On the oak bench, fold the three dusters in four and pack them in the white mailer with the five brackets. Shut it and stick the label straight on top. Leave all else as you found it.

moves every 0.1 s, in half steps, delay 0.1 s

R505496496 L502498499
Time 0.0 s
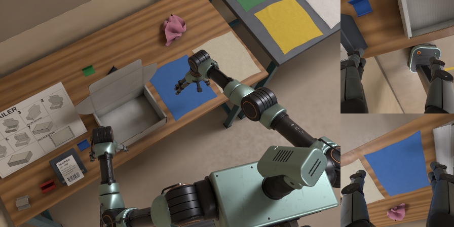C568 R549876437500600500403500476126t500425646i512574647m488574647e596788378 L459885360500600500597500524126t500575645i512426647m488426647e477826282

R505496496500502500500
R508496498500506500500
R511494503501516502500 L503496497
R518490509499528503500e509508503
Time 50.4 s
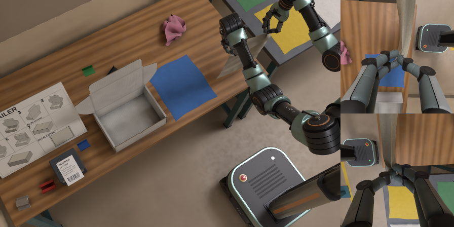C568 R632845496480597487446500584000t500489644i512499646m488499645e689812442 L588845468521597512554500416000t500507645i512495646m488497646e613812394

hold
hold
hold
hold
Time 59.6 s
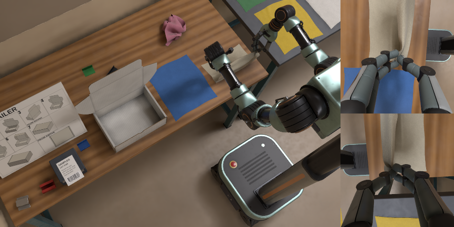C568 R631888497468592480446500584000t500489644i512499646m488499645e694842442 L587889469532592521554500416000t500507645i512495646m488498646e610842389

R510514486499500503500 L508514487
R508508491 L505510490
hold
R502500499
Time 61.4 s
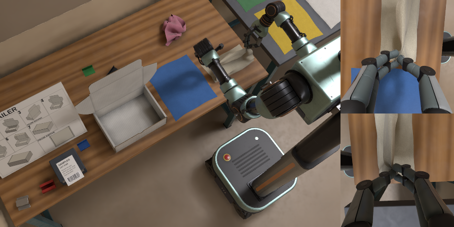C568 R623893506467592478446501584000t500489644i512499646m488499645e688843451 L578893478535591521554499416000t500507645i512495646m488498646e602843396

hold
R499500503
hold
hold
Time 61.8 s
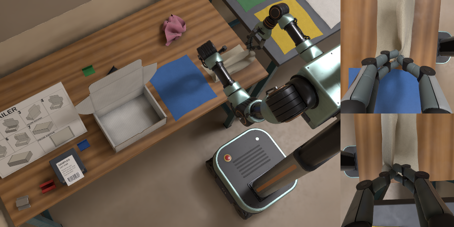C568 R625892504466591478446500584000t500489644i512499646m488499645e688843451 L580892475534591522554500416000t500507645i512495646m488498646e602843395

hold
hold
hold
hold
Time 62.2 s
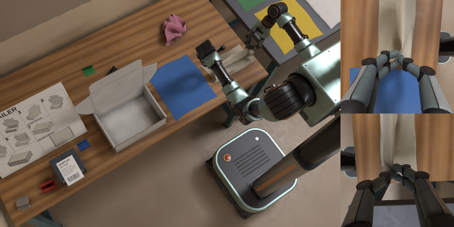C568 R624892504466591478446500584000t500489644i512499646m488499645e688843451 L580892476534591522554500416000t500507645i512495646m488498646e602843395

hold
R497500505 L497500505
R496502506501500497500 L496502506499500503500
R494504508503500497500 L495504510497500505500
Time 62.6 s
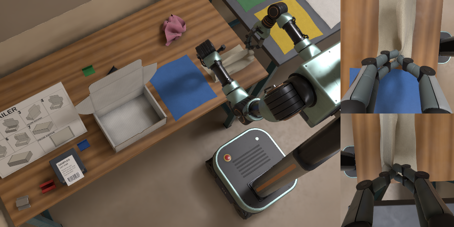C568 R624892505466591478446500584000t500489644i512499646m488499645e688843451 L580893476534591522554500416000t500507645i512495646m488498646e602843395

R493508511505500496500 L494508515497500505500
R490514516504500494500 L491512518497500505500
R487516519504500492500 L490514520496500508500
R487516519504500494500 L489516518496500508500
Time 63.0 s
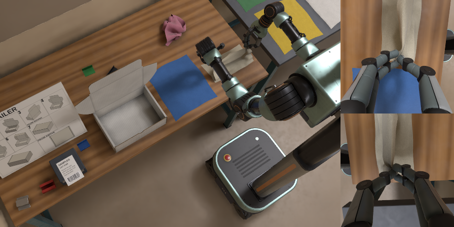C568 R622895508470593480446500584000t500489644i512499646m488499645e686842453 L578895479531593520554500416000t500507645i512495646m488498646e601842399

R490518516505500496500 L491518518497500505500
R492520513503500497500 L492520513497500505500
R491522511503500495500 L492522513497500505500
R491524511504500494500 L492524513498500507500
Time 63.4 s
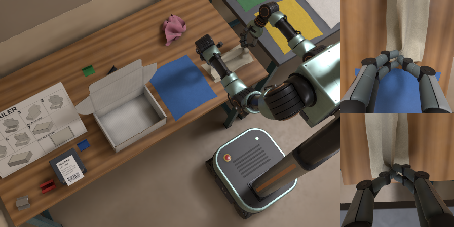C568 R619900512474595483446500584000t500489644i512499646m488499645e681839457 L576900484526595517554500416000t500507645i512495646m488498646e600839405

R493524511506500494500 L493524511496500508500
R495522510506500494500 L494522508496500508500
R496520506504500494500 L497520505496500508500
R497514503 L499514504
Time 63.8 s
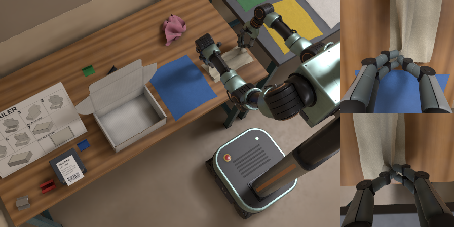C568 R618905514478596486446500584000t500489644i512499646m488499645e679838459 L574905486522596514554500416000t500507645i512495646m488498645e599838407

R498508501 L499508503499500503500m500519489
hold
L501500497
R502498499
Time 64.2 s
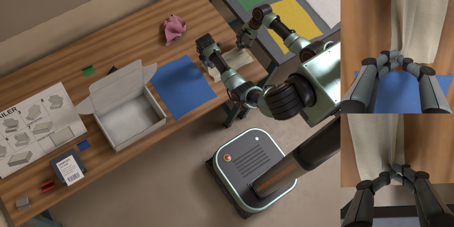C568 R618907514478597486446500584000t500489644i512499646m488499645e678837460 L574907486521597513554500416000t500507645i512495646m488498645e599837409

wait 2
R502500499 L502500499
R500502500 L500502500499500503500
R500506500501502497500 L498506501
R498508501 L498508501
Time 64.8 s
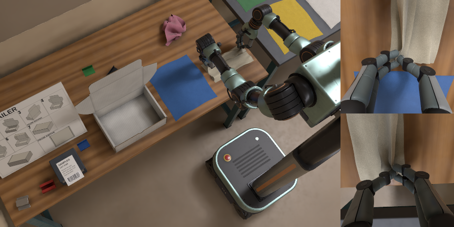C568 R618908515478597486446500584000t500489644i512499646m488499645e678837460 L574908487520597513554500416000t500507645i512495646m488498645e599837409

R498510501501500497500 L498512501499500503500
R499510503501500497500 L498510501
R500508500 L499508503
R500504500502500499500 L498504501
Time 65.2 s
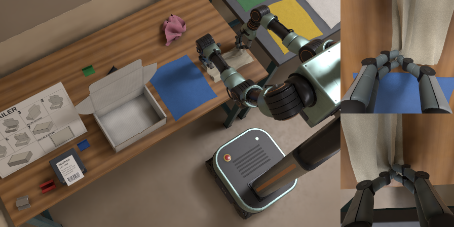C568 R617910515480597487447500585000t500489644i512499646m488499645e677836461 L573910487519597512554500416000t500507645i512495646m488498645e598836410

hold
hold
R501498497 L501498497
hold
hold
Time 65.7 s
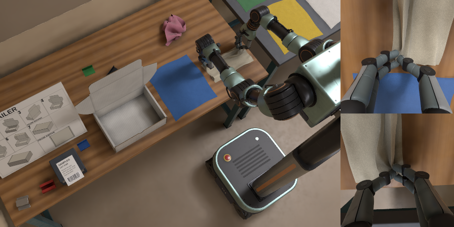C568 R617911515481597488446500584000t500489644i512499646m488499645e677836461 L573911487519597512554500416000t500507645i512495646m488498645e598836411

hold
Rt500523487i500483489m500485491 Lt500476485i500519489m500516490
R502498499t500510495i500498496m500499497 Lt500490493i500506495m500503496
Rt500495500i500515500m500515501 Lt500507499i500490499m500488500
Rt500490502i500520501m500520502 Lt500514501i500485500m500483501
Rt500487502i500520501m500520502 Lt500516502i500484501m500483502
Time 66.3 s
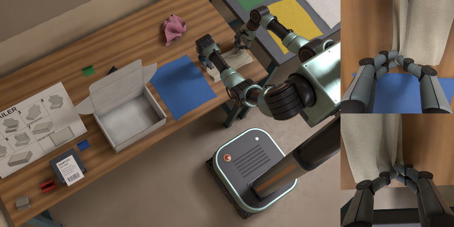C568 R617911515481597488446500584000t500489643i512506645m488506645e677836461 L573911487519597512554500416000t500509643i512492645m488492645e598836411

Rt500492502i500512501m500511501 Lt500510502i500490502m500490502
Ri500504500m500504500 Lt500503501i500497501m500497501
hold
Ri500499500m500499500
R500498500 L500498500
R498498501 L499498503
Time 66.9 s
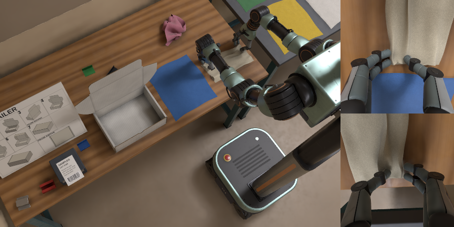C568 R617911516481597488446500584025t500478646i512520646m488521646e677836462 L573911487519597512554500416025t500521646i512480647m488480647e598836411

R499498503
R499498503 L499498503
R499498503 L499498503
R499498503 L499496503
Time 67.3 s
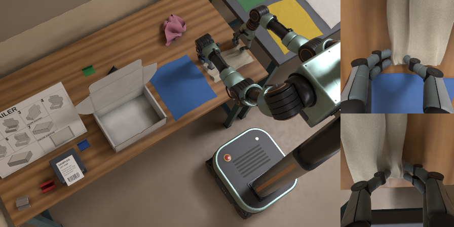C568 R617911516481597488446500584025t500478646i512520646m488520646e676835462 L573911488519597512554500416024t500521646i512480647m488480647e597835412

R499498503499500498500 L498496501
L498498501
hold
hold
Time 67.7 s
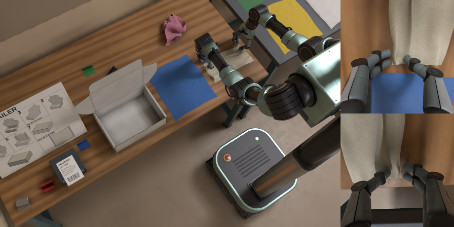C568 R616911517482597488446501584025t500478646i512520646m488520646e675834464 L572911489519597512554500416024t500521646i512480647m488480647e596835413

hold
R500490500 L502490499
R499482503501500502500 L501482502499500498500
R497468505499500504500 L497468503501500497500
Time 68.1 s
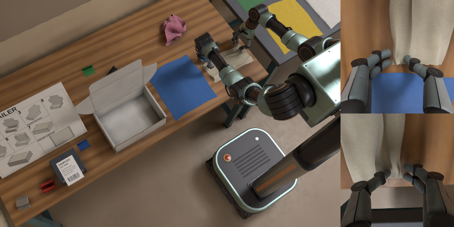C568 R616910517481597488446501584025t500478646i512520646m488520646e675835464 L572910489519597512554500416024t500521646i512480647m488480647e596835413

R500456506497498505500 L494456502503500495500
R501444504 L496446499
R507438502499500503500 L496438495501500497500
R512442498 L496442489
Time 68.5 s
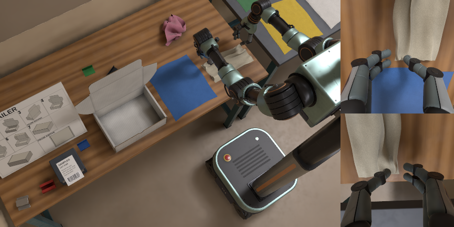C568 R616899519478597486446500584025t500478646i512520646m488520646e677835463 L571899490521597514554500416024t500521646i512480647m488480647e596835412

R516450497 L495450485
R512462498 L496464487
R510476497 L499476490
hold
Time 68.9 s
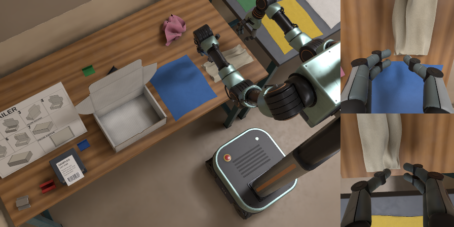C568 R618891518478597486446500584025t500478646i512520646m488520646e678836462 L570891487522597514554500416024t500521646i512480647m488480647e597836410

hold
R502498499
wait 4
R500498500
hold
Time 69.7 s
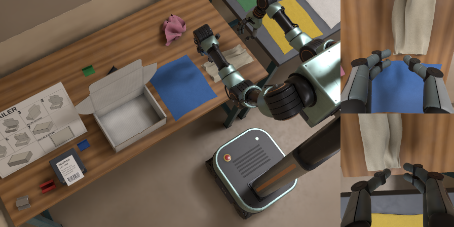C568 R618891518478597486446500584025t500478646i512520646m488520646e678836462 L570891487522597513554500416024t500521646i512480647m488480647e597836410

hold
hold
R505496496502496499500i500501500m500501500 L500496494
R510494497502492499500 L498492488501500502500
R518490496502484499500 L496490480502500506500
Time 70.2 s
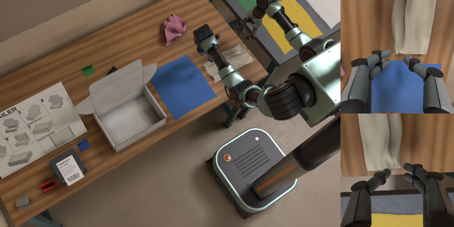C568 R619890519479597486444500583025t500478646i512520646m488520647e678837462 L570891487522597513554500416024t500521646i512480647m488480647e597837409

R526486496504476499500 L491486473504500507500
R532484494504470499500 L489482466504500507500
R534482493503466497500 L489480459503500510500
R534482493505464496500 L488482458503498510500
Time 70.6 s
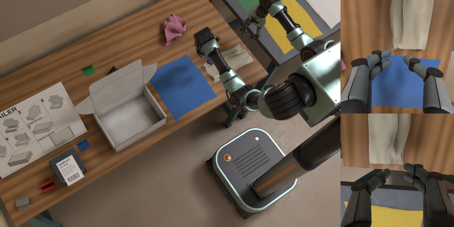C568 R623888518481597485433498574026t500478646i512521646m488521647e680837461 L568888482518597516554504416024t500521646i512480647m488480647e598839405

R534484493505464496500 L486482458503498510500
R534486493505464496500 L487482460503500510500
R532486494505464496500 L489482459503500510500
R529488493505464496500 L489482459503498510500
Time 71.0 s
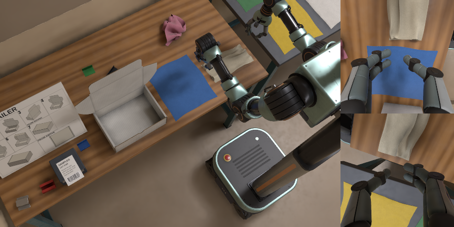C568 R631885517489598485414498551026t500478646i512521646m488521647e682839460 L564884473510598519554511416024t500521646i512480647m488480647e601843395

R529490491503464495500 L486480458502498508500
R529492491503464497500 L486480458503500510500
R529496491505464496500 L489482459503500510500
R526498489506464498500 L488482458503498510500
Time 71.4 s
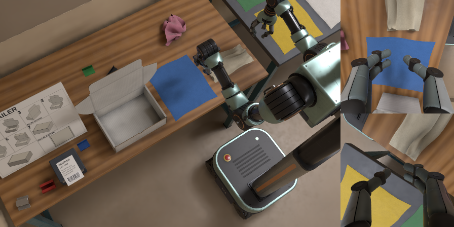C568 R636883515494599485405499530026t500478646i512521646m488521647e683840459 L562881465504598521554515417024t500521646i512480647m488480647e601845389

R525498487506464500500 L489480459503498510500
R523498488506464500500 L486480458503500510500
R524498490506464500500 L487482460503500510500
R523498488507464502500 L486482458503498510500
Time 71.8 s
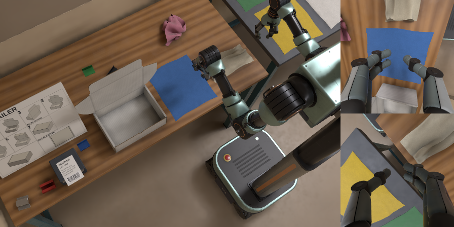C568 R642883513499599489400499501026t500478646i512521646m488521647e686842454 L558877456496597524553522418024t500521646i512480647m488480647e600847377

R523498488507466502500 L489482459503498510500
R523498488506464500500 L489482459503500510500
R522498489506464500500 L487482460502500508500
R521498487507464502500 L486482458503498510500
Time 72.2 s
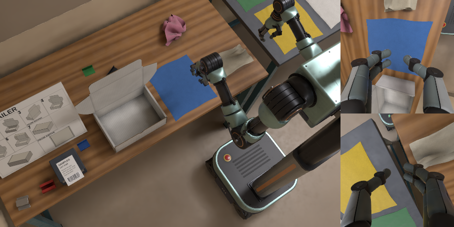C568 R646883511500600493402498478026t500478646i512521646m488521647e688843450 L556874449490596526552527419024t500521646i512480647m488480647e598847369

R519500487507466502500 L487482460505498509500
R517498488506468500500 L490482463504500507500
R513498489504474501500 L492484469502500508500
R510498492504482501500 L494490477
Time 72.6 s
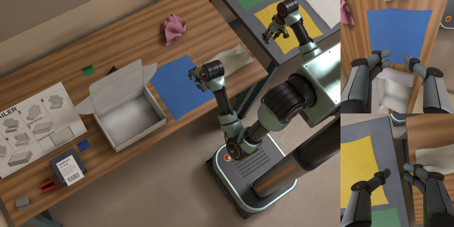C568 R650883509500600498411499454026t500478646i512521646m488521647e691845445 L552870441484595528551532420024t500521646i512480647m488480647e592844357

R507500496502488499500 L498494486
R503500497500494500500 L498494494501500502500
hold
hold
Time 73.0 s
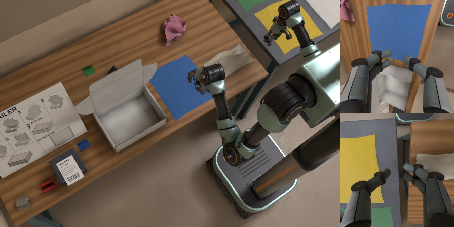C568 R651883508500600499416500446026t500478646i512521646m488521647e692845443 L551869438482594529550534421024t500521646i512480647m488480647e589842352

hold
hold
R502498499 B501506500
B503516500
B505528499
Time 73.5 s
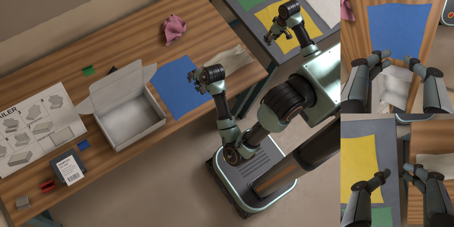C568 R651883508500600499416499446026t500478646i512521646m488521647e691845443 L551868438481594529550534421024t500521646i512480647m488480647e588842351

B507539499
B509549499
L494502494 B511557499
L499500496 B512563499
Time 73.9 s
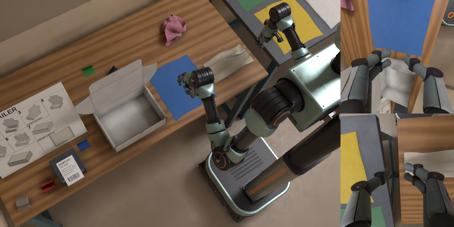C568 R634883501500600499416499446026t500478646i512521646m488521647e671845435 L534869431482594529550534420024t500521646i512480647m488480647e568842343

B512566499
B512566499
B512566499
B511563499
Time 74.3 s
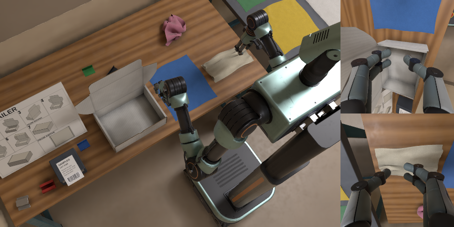C568 R611883492500600499416500446026t500478646i512521646m488521647e652845426 L511869422482594529550534420024t500521646i512480647m488480647e548842336

B510558499
B510553499
B508544499
B506534499
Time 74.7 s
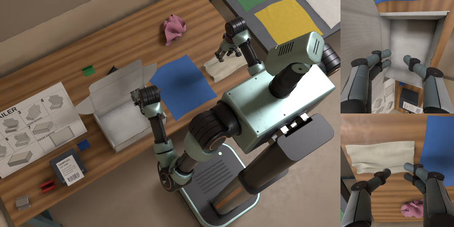C568 R588883482500600500415500447026t500478646i512521646m488521647e628845417 L487869412482594529550534420024t500521646i512480647m488480647e525842326

B504521500
B502511500
hold
hold
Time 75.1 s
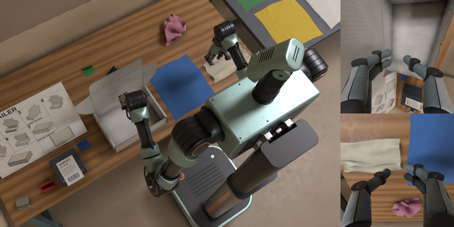C568 R578883478500600500415500447026t500478646i512521646m488521647e619845413 L477869408482594529550534420024t500521646i512480647m488480647e515842323

hold
hold
hold
hold
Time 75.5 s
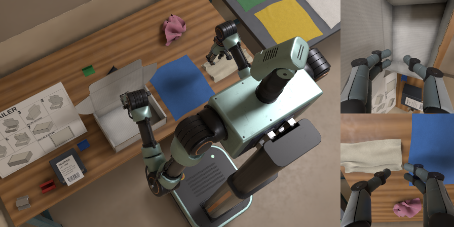C568 R579883478500600499415499447026t500478646i512521646m488521647e619845413 L479869409482594529549534420024t500521646i512480647m488480647e515842322

hold
hold
hold
R502506499e501508502 L502506499e501508502
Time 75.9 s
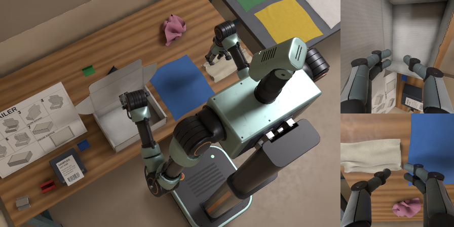C568 R579883478500600499415500447026t500478646i512521646m488521647e619845413 L478869409482594529550534420024t500521646i512480647m488480647e515842322

R501522497e501524502 L501522497e501524502
R501538497e500538500 L501538497e501538502
R502546499e500544500 L502546499e503544501
R502544499e501544502 L502544499e501544502
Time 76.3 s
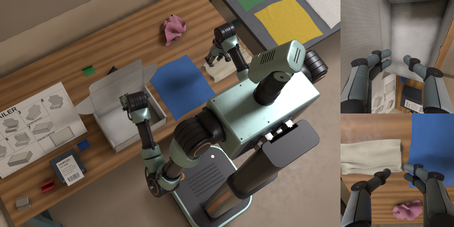C568 R579889478500600499415500447026t500478646i512521646m488521647e619852413 L478875409482594529550534420024t500521646i512480647m488480647e515849322

R502532499e499540503 L502532499e496540501
R502516499e499522503 L502514499e496522501
hold
hold
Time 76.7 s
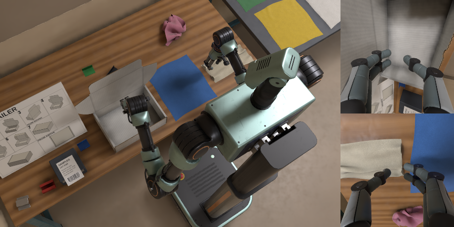C568 R579895478500600499415500447026t500478646i512521646m488521647e619857413 L478881409482594529549534420024t500521646i512480647m488480647e515854322

hold
hold
R502502499
R499508498502500499500
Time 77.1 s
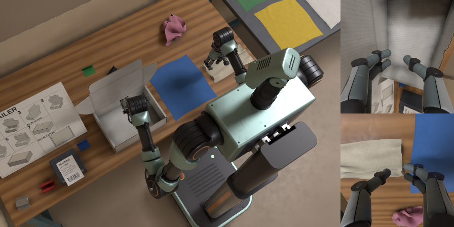C568 R579895478500600499415500447026t500478646i512521646m488521647e619857413 L478881409482594529549534420024t500521646i512480647m488480647e515854322

R499520498501500497500
R499528498503500495500
R499536498504500494500
R497540499504498494500
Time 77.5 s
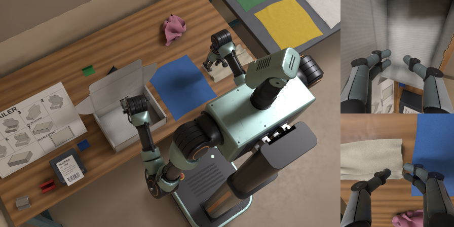C568 R578900478502600501415502447026t500478646i512521646m488521647e618857412 L478881409482594529550534420024t500521646i512480647m488480647e515854322

R500542500505498496500
R500542500505500496500
R501538497
R502532499
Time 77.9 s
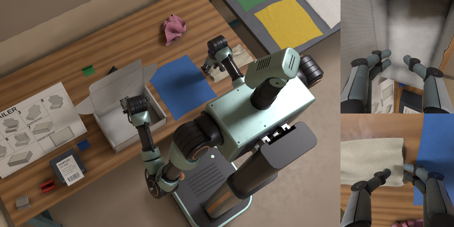C568 R578909478506600504416507446026t500478646i512521646m488521647e617857409 L478881409482594529550534420024t500521646i512480647m488480647e515854322

R502524499
R502516499
hold
hold
